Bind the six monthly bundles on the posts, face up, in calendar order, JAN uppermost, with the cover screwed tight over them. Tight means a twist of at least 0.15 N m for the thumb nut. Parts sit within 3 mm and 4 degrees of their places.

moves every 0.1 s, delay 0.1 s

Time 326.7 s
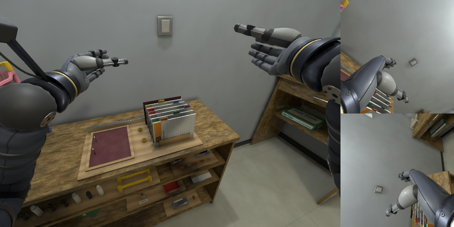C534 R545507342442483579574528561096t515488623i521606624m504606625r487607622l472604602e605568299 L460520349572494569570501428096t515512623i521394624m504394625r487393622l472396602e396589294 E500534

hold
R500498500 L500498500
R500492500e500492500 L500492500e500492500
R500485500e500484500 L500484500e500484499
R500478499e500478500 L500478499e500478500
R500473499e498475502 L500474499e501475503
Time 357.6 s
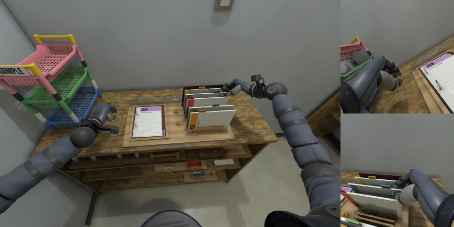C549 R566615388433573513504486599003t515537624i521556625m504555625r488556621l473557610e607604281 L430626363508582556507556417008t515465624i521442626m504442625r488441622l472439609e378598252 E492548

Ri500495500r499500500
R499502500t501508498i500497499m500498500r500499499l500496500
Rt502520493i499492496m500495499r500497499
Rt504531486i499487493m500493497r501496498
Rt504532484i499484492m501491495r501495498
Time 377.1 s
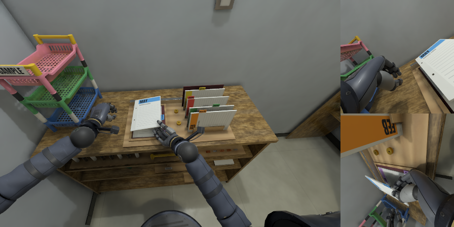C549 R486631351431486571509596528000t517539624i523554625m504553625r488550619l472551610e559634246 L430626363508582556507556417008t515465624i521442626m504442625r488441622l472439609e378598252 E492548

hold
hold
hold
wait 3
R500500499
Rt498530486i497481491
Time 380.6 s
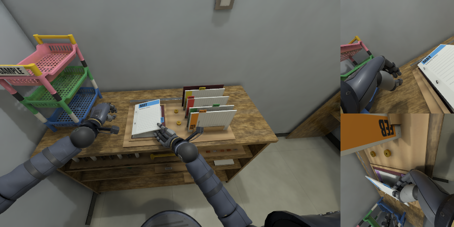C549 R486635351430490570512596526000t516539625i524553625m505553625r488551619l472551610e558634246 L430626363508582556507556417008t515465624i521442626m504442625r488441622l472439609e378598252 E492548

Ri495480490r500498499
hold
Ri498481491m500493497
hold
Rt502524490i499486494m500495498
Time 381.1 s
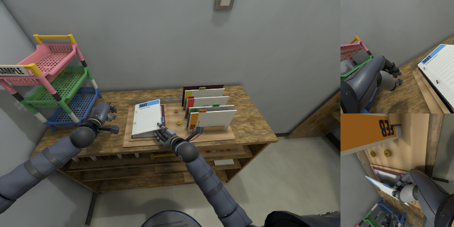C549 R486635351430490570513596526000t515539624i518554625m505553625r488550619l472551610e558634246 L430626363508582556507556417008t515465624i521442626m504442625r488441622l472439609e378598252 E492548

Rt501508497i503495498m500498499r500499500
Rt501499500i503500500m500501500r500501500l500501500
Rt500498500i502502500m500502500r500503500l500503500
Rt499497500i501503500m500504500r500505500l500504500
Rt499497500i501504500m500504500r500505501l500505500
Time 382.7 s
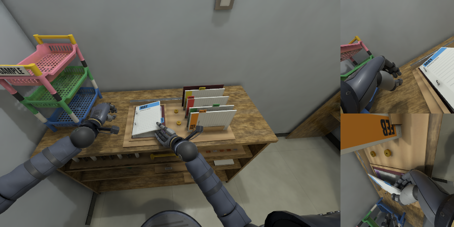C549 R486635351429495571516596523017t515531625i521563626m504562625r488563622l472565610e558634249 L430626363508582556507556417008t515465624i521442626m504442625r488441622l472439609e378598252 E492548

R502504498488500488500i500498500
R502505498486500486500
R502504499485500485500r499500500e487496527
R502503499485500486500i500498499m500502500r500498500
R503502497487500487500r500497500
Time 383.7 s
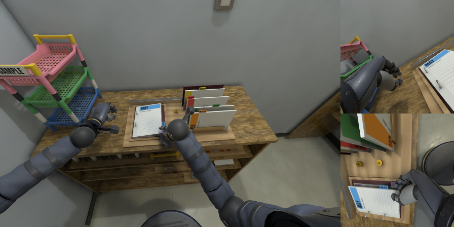C549 R492637345437549561553584488015t515533625i521560625m504564625r487561622l472563610e551632265 L430626363508582556507556417008t515465624i521442626m504442625r488441622l472439609e378598252 E492548

R520473497509486497500t501513496i500495499m500495499e531498507
R519467503512481497500t499495502i501501501m500498501e534495511
R519462507514478497500t500498501i501500500m499500500e535492515
R519459508516477496500t499491503i500503501m500499501e537489518
R519459509516477496500t500495501e537486518
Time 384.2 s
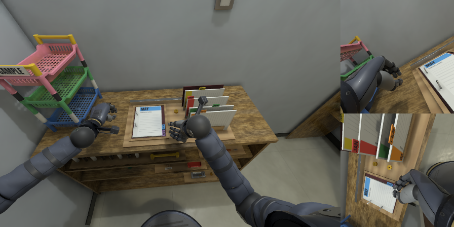C549 R502620345423542547557579523004t515539623i521557625m504560625r487559622l473561610e569629271 L430626363508582556507556417008t515465624i521442626m504442625r488441622l472439609e378598252 E492548

R519460509516477496500e537483517
R523464510516478495500
R529470510516479493500
R538477511516480491500
R545484512517481489500
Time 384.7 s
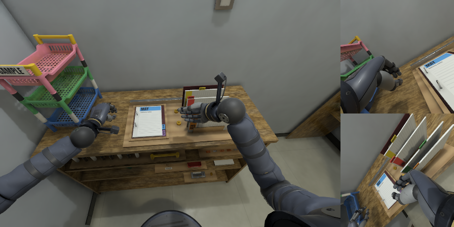C549 R515601350412540525546560565010t515534624i521559625m504559626r487559622l473561610e591618277 L430626363508582556507556417008t515465624i521442626m504442625r488441622l472439609e378598252 E492548

R551490512517482487500
R555494512518483485500
R557496513518484485500
R557497512518484485500
R556496512518484485500
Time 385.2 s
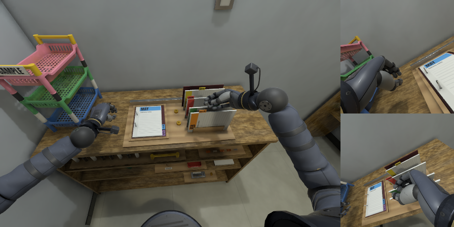C549 R543597356418556512531524592010t515534624i521559625m504559626r487559622l473561610e614604266 L430626363508582556507556417008t515465624i521442626m504442625r488441622l472439609e378598252 E492548

R555497512518484485500
R552501511516485487500e513488487
R547506509514487489500e506495490
R538510507510491491500e502500493
R529513505507494494500
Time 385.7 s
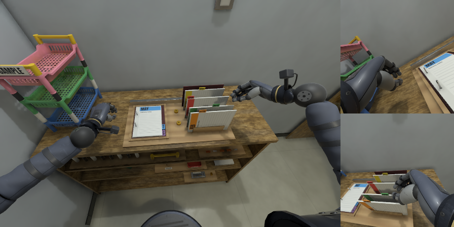C549 R573599362431572511506490599010t515534624i521559625m504559626r487559622l473561610e621598260 L430626363508582556507556417008t515465624i521442626m504442625r488441622l472439609e378598252 E492548

R518513502503497497500
R510511501
R504506500
hold
hold
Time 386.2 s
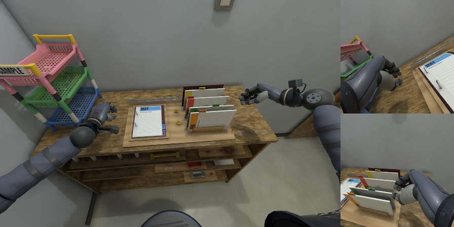C549 R579603363433573511503487599010t515534624i521559625m504559626r487559622l473561610e620599259 L430626363508582556507556417008t515465624i521442626m504442625r488441622l472439609e378598252 E492548

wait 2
R497503500
R493507501
R487513502
R484516503
R484517502
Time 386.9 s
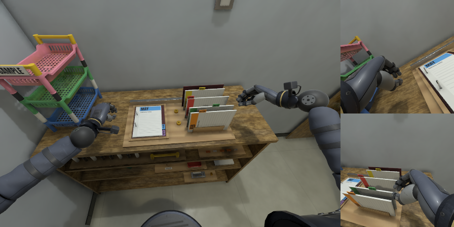C549 R575607363433573511503487599010t515534624i521559625m504559626r487559622l473561610e618602259 L430626363507582556507556417008t515465624i521442626m504442625r488441622l472439609e378598252 E492548

R486515502501501500500
R488513502
R491510501
R494507501
R496506500
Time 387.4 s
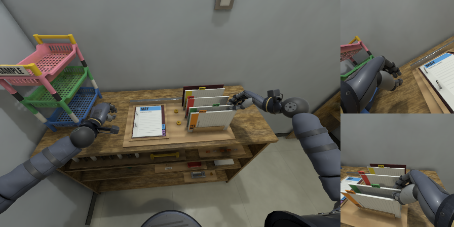C549 R568614364433573512504487599009t516536624i521559625m504559626r487559622l473561610e615605259 L430626363508582556507556417008t515465624i521442626m504442625r488441622l472439609e378598252 E492548

R498504500
Rt499498501
R499501499t498497501
Rt499502501i500496500m500495500r500495500l500495500
Rt499504500i500495500m500494500r500494500l500494500
Rt500505500i500494500m500494500r500494500l500494499
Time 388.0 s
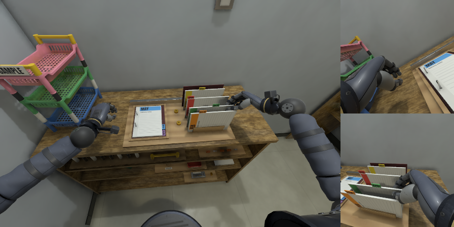C549 R568615365433573512504487599005t515537625i521557626m504557626r487557622l473559610e615605259 L430626363508582556507556417008t515465624i521442626m504442625r488441622l472439609e378598252 E492548

R500500500500500500500t500501500i500494500m500499500r500499499l500496499
Rt501513496i500494498m500496498r501497499l500496500
Rt503526489i499489494m500493496r501495498
Rt504535482i499484491m500491495r501495498
Rt504533483r501494498
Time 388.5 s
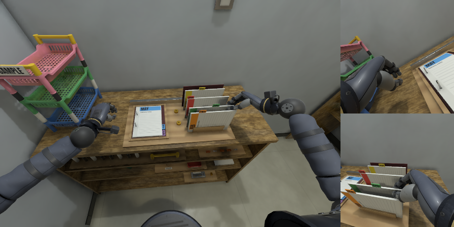C549 R567615365433573512503487599000t515539625i521554625m504554626r487555622l473552610e615605259 L430626363508582556507556417008t515465624i521442626m504442625r488441622l472439609e378598252 E492548

Ri498482492m501489495l500498500
Ri494483492
Ri496482492r500494497
R500499500
R498495500500500497500
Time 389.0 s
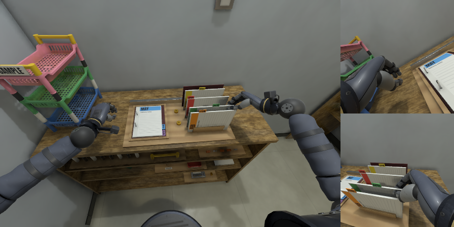C549 R567615365433573512503487599000t515540624i520554625m504554626r487555622l473550610e615605259 L430626363508582556507556417008t515465624i521442626m504442625r488441622l472439609e378598252 E492548

R495488499500500494500
R491478499501500489500
R487469499501500485500
R482461498501500482500
R477455497502500480500
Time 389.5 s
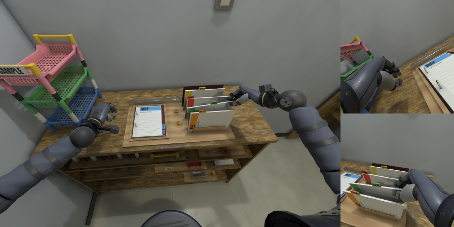C549 R563605364448584512500485599000t516540624i522554626m504554626r487554622l473550610e619597267 L430626363507582556507556417008t515465624i521442626m504442625r488441622l472439609e378598252 E492548

R473450497502500482500
R468446497501501486500
R463443497501501490500
R459441497500500493500
R459447497498502496500t501532484i497481491r501498499
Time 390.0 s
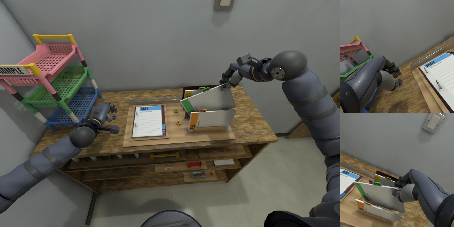C549 R545575363474595515496484599000t517540624i522555626m504553625r487551621l473550610e610585295 L430626363507582556507556417008t515465624i521442626m504442625r488441622l472439609e378598252 E492548

R462455498496505499500
R468469500492508502500e467470538
R473481501487512505500e478467527
R479494502484516507500e486468518
R482502503482519509500e489472513
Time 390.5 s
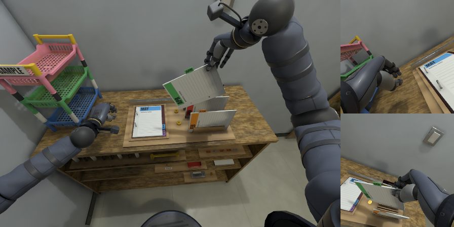C549 R530561362472596504511499599000t517540625i524554626m504553625r488552621l473550610e595569314 L430626363507582556507556417008t515465624i521442626m504442625r488441622l472439609e378598252 E492548

R483506504481520510500e493475509
R484506504481520510500e492476508
R484505503481520510500t500533483i495481490r500499500e486485509
R483505503481520510500
R483506503481520510500
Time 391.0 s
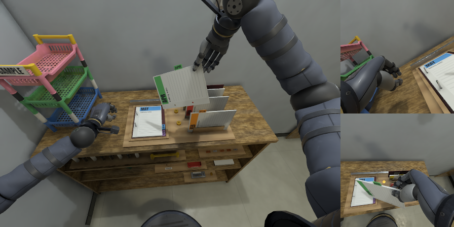C549 R520564363454587485543537583000t517539625i523554625m504553625r488552621l473550610e588560319 L430626363507582556507556417008t515465624i521442626m504442625r488441622l472439609e378598252 E492548

R483507503481520509500
R483510501483520510500
R484514499485520512500
R484522496490519514500
R484529493495520516500
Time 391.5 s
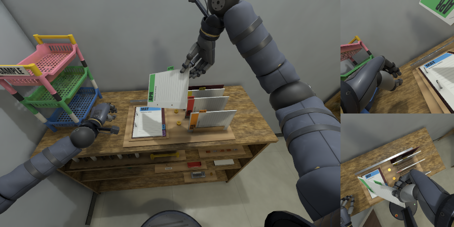C549 R510570364431570481556568547000t516540625i522554625m504553625r488552621l473550609e580568321 L430626363508582556507556417008t515465624i521442626m504442625r488441622l472439609e378598252 E492548

R484538490500521517500
R484544487504521518500
R483547486506521519500e520551468
R482548485506521520500
R482548485506521520500
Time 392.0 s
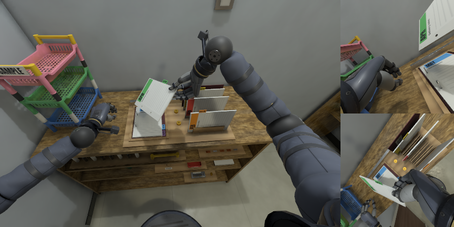C549 R500591359411544514546584530000t516539625i522554625m504553625r488552621l473550609e588594306 L430626363508582556507556417008t515465624i521442626m504442625r488441622l472439609e378598252 E492548

R481548485506521519500e498556453
R480548485507521519500e480566441
R480547486507521519500e464569428
R482542488506520517500e456558423
R485536489505517514500e455541428
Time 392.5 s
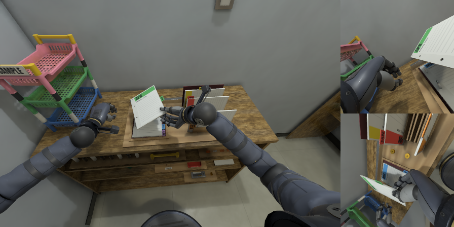C549 R489617353416506554523594526000t516539625i522554625m504552625r488552621l473550609e577625274 L430626363507582556507556417008t515465624i521442626m504442625r488441622l472439609e378598252 E492548

R489527492503512510500e466524447
R493518496502508507500e480512468
R497509499
R499504500501502501500
Rt500534482i497481491
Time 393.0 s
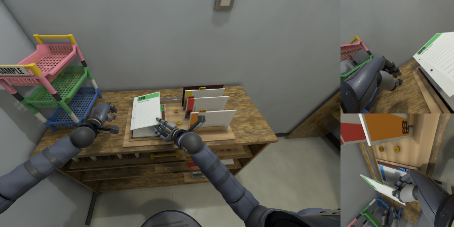C549 R486625351424495564516595527000t516539625i522554625m504552625r488552621l473550609e567632258 L430626363508582556507556417008t515465624i521442626m504442625r488441622l472439609e378598252 E492548

hold
hold
R500502500499500501500
R500505500
R500509500498499502500
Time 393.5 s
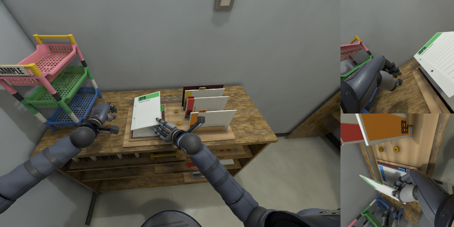C549 R486626351424495565516595526000t516539625i523553625m504552625r488552621l473550609e567632258 L430626363508582556507556417008t515465624i521442626m504442625r488441622l472439609e378598252 E492548

R500512500497499502500
R500511500497500502500
R499507500498500502500
R499503500
hold
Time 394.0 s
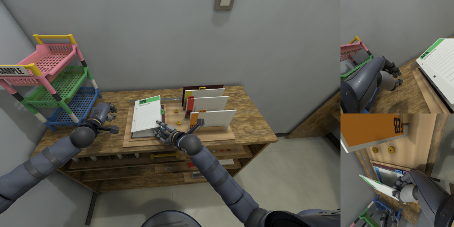C549 R485631351424496564513597522000t516539625i523553625m504552625r488552621l473550610e567632257 L430626363508582556507556417008t515465624i521442626m504442625r488441622l472439609e378598252 E492548

R501500500
hold
hold
hold
hold
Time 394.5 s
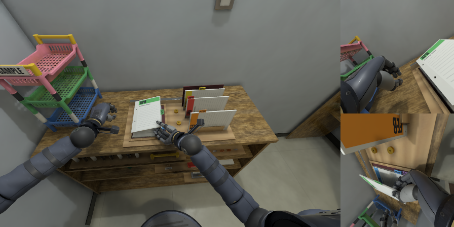C549 R486631351424496564513597522000t516539625i523553625m504552625r488552621l473550609e567632257 L430626363508582556507556417008t515465624i521442626m504442625r488441622l472439609e378598252 E492548

Rt499534482i496481490
hold
R500500500500500501500
R500501500499499501500i498482491e498501498
R500501500499499502500e495502495
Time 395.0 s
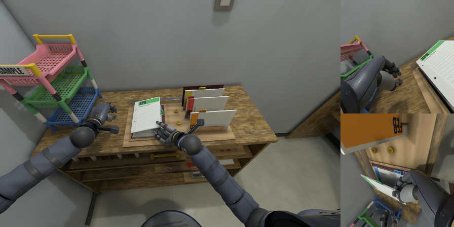C549 R486631351424496564512597521000t515539625i521553625m504552625r488552621l473550609e567633257 L430626363508582556507556417008t515465624i521442626m504442625r488441622l472439609e378598252 E492548

R500501499e494502494
R501501499499500501500e497501497
R501501500499499501500t501535482i496481491e500500499
R500501500e501499500
R500503500500500501500
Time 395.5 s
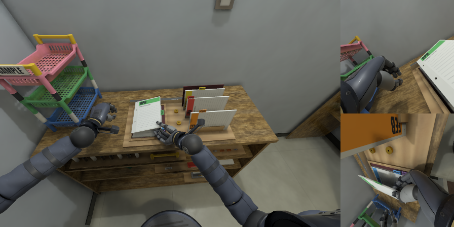C549 R486632351423496563510598519000t515538625i522553625m504552625r488552621l473550609e566633255 L430626363508582556507556417008t515465624i521442626m504442625r488441622l472439609e378598252 E492548

R500505500i498482491r500499500
R500506500
R500506500
R501505500i499483492
R500503500t501535482r501496498
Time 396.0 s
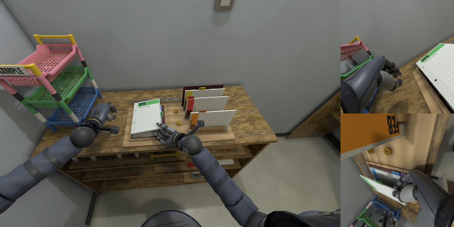C549 R486635351423495563509598519000t515539625i521553625m504552625r488552621l473550610e566633254 L430626363508582556507556417008t515465624i521442626m504442625r488441622l472439609e378598252 E492548

hold
R500500499i497481491
Rm501492496r500498499
hold
hold
R500497500
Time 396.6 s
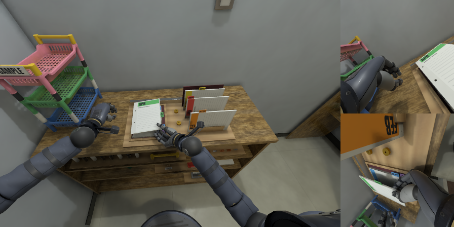C549 R486635351423495563509598519000t516539625i523553625m505552625r488551621l473550609e566633254 L430626363508582556507556417008t515465624i521442626m504442625r488441622l472439609e378598252 E492548

R500494500500500501500
R500490500500500502500
R500488500500500503500m500493497
R500490500500500503500
R500492500
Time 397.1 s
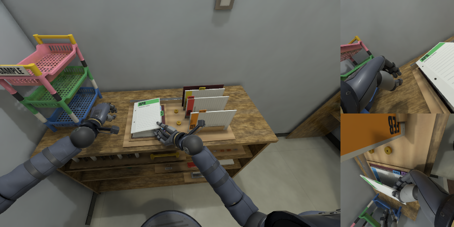C549 R486631351423493564507598518000t516538625i523553625m505552625r488551621l473550610e565633254 L430626363508582556507556417008t515465624i521442626m504442625r488441622l472439609e378598252 E492548

hold
R500498500501500501500
hold
hold
hold
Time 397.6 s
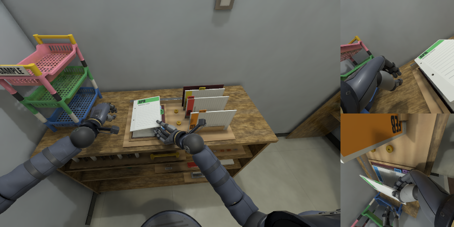C549 R486630351423492564505598519000t516538625i523553625m505552625r488551621l473550609e565633254 L430626363508582556507556417008t515465624i521442626m504442625r488441622l472439609e378598252 E492548

R500501500
R500501500500500499500
R500501500500500498500
R500501500501500498500
R500502500501500498500e502500503
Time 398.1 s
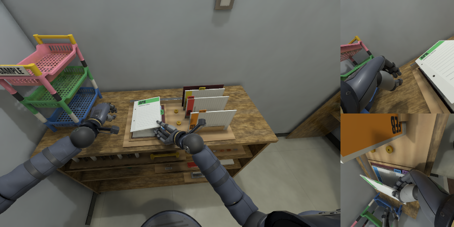C549 R486630351423494564507598519000t516538625i523553625m505552625r488551621l473550609e565633255 L430626363508582556507556417008t515465624i521442626m504442625r488441622l472439609e378598252 E492548

R500501500500500498500e502500503
hold
hold
hold
hold
